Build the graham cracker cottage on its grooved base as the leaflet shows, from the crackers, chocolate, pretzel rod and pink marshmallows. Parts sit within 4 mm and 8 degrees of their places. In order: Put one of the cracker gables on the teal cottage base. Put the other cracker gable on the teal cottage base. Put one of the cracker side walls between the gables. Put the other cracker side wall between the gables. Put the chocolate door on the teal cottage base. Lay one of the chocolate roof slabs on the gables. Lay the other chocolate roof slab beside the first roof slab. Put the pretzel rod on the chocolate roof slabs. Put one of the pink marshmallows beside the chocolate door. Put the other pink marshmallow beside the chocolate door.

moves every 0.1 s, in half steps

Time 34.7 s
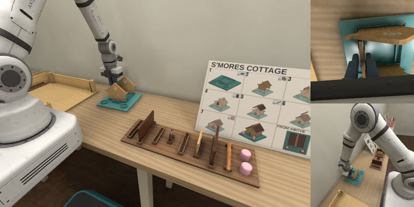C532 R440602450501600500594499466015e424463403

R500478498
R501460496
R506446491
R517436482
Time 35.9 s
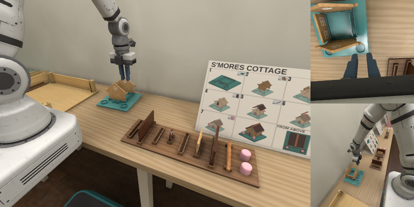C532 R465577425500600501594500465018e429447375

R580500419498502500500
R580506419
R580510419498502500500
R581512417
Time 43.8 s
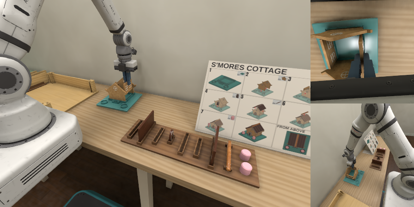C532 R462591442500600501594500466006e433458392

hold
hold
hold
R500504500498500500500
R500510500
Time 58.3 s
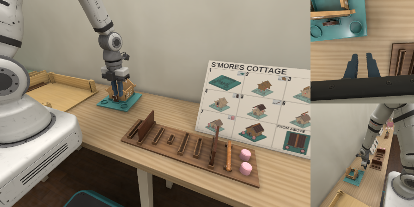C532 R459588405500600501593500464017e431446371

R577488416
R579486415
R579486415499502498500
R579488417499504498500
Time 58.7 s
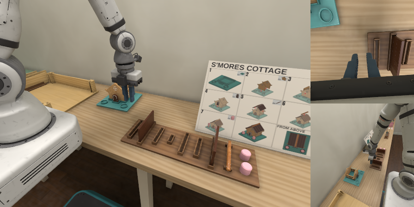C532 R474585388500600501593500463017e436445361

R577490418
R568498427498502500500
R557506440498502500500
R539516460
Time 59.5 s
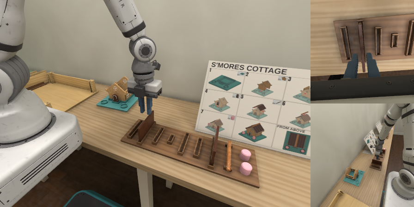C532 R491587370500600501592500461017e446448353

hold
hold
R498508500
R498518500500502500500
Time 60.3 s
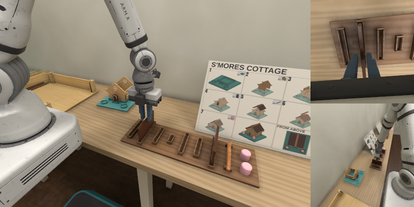C532 R491596370500600500592500460017e453452356

R500522500
R500510500
hold
R500500500
R500500500500500498497
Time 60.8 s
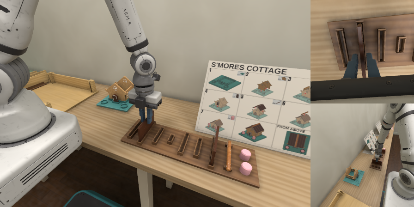C532 R491598370501600500592500460017e455453357

hold
hold
R500500500500500500497
hold
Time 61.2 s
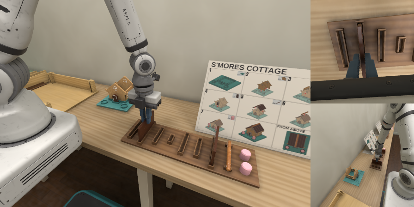C532 R491598370501600501592499460011e455453357

R500500500500500500497
hold
R500498500500500500497
hold
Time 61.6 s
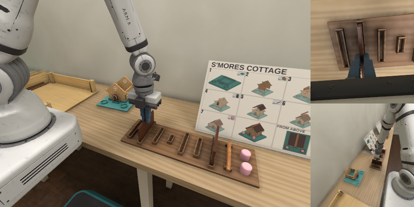C532 R491598370501600501592499460006e455453357

hold
R500500500
R500500500500500500507
hold
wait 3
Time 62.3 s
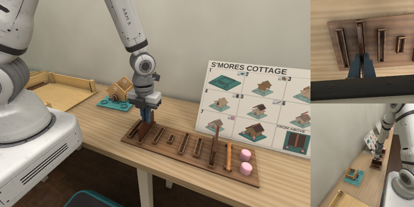C532 R491598370501600501592499460006e455453357

R500492500
R500482500
R498464501500500502500
R494446507
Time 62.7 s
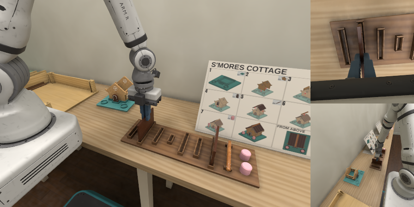C532 R491593370501600500592500460006e452451356

R485434525502500507500
R474432545505500514500
R459442570509498523500
R450454590512498528500
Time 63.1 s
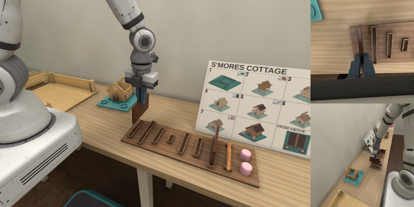C532 R484581380490599504591511461006e442446355

R441464603512496532500
R440466606514498533500
R437468608514498533500
R437468608514498535500
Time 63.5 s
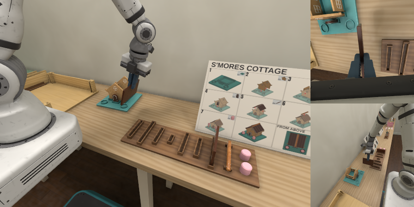C532 R472574402469594512587533464006e440446361

R437466608514498535500
R440466606516498535500
R440474606516498535500
R440486606514498535500
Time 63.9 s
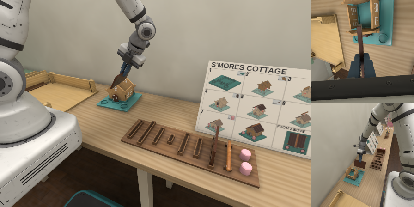C532 R460568423448583520577556470006e442450370

R442504605512498532500
R444520599513498530500
R451534587512498528500
R461542571511500523500
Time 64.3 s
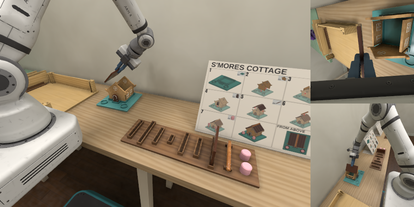C532 R450572442432569524565572476006e447458383

R473542549508500517500
R485536527504500509500
R493522513501500504500
R499512504
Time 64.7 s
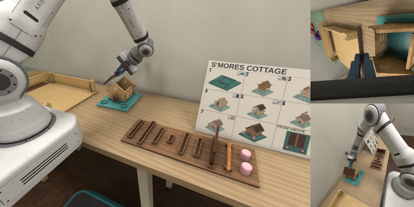C532 R447578448428564526560577478006e451466390

hold
hold
hold
R500506500
R500514498
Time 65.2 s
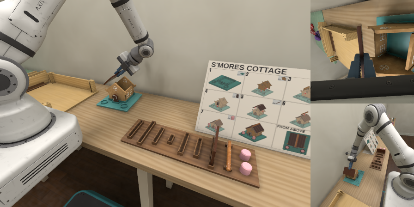C532 R447579447428564526561576478006e451466391

R500524498502502500500
R500530498502502499500
R500528498
R502522500
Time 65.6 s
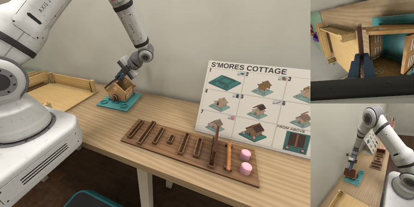C532 R447584447429565527561576478006e453469392

R500514500
R500508500
hold
hold
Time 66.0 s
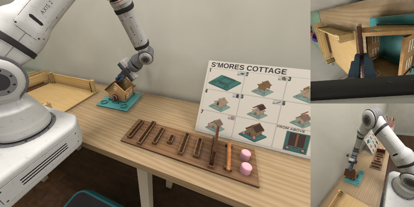C532 R447586447429565527561576478006e454470393

R500500500500500500510
R500500500500500500507
hold
hold
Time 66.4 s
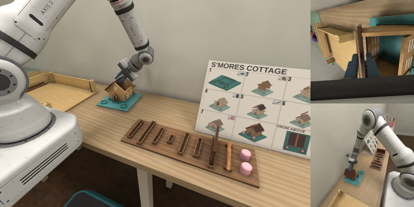C532 R447586447429564527561576478013e454471393

hold
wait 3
R504496499
R509492496
R521482491
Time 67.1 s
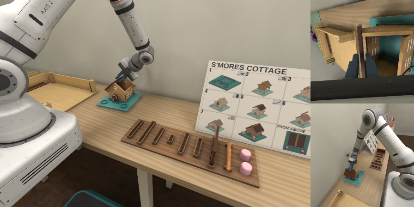C532 R448586447429565527561576478013e454470393

R533474484
R549468471499500496500
R563472456496500491504
R571480440495500488500
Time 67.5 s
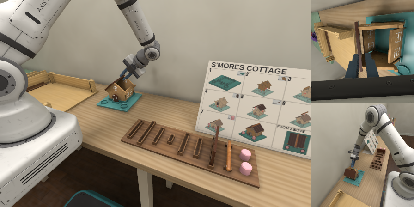C532 R457580441431567527563574477013e456467387

R578490427493502486500
R581500417492502482500
R582504414491502479500
R582506414491500479500
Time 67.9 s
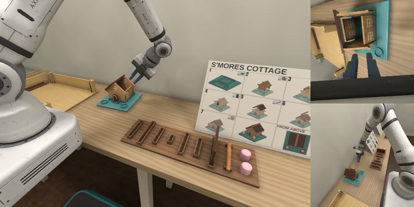C532 R473579426439576524571566473017e459464377

R584506412491500479500
R584504412491500479500
R582504412489502479500
R584504412489502479500
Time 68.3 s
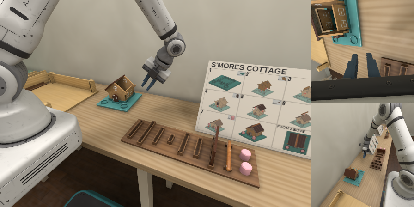C532 R490580408451585520579553469017e462462368

R584504412491502479500
R584504412491500477500
R584504412491500477500
R584504412491502479500
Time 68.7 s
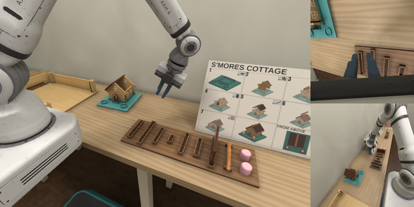C532 R507581390464592515585539465017e465461359

R584504412491502479500
R584504412489502479500
R584504412489500479500
R584504412491500479500
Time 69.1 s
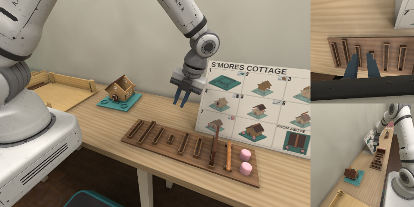C532 R524582372477597509589525462017e469462352

R584504412491500477500
R584502412491502477500
R584502414491502479500
R575510424492502482500
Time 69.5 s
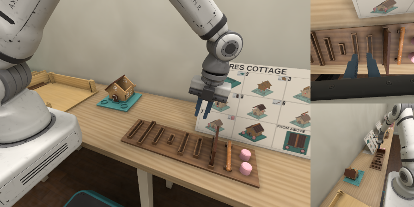C532 R540582354491600504591509460017e473465345

R561518437494502484500
R542522457495500488500
R527522474496500493500
R513516489
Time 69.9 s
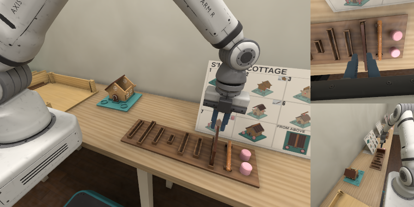C532 R550586344499600500591501460017e477469341

R503510497
R500504500
hold
hold
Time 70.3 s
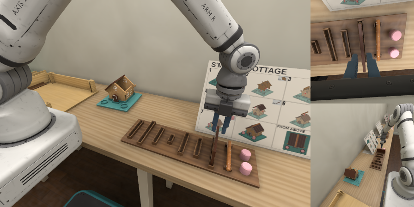C532 R550588344500600500591500460017e478470341

hold
R500506500
R500516500
R500530502500500498500
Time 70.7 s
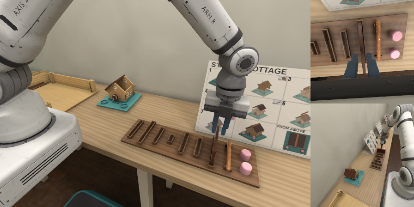C532 R550590344500600500591500460017e478471341

R500540502
R500540502
R500534500
R500522500
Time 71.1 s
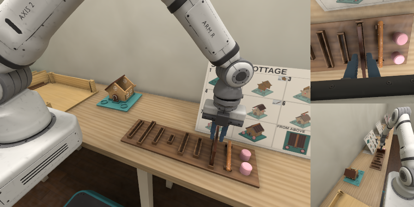C532 R550597344501600500591499460017e481474341

R500512500
hold
hold
R500500500498500500497
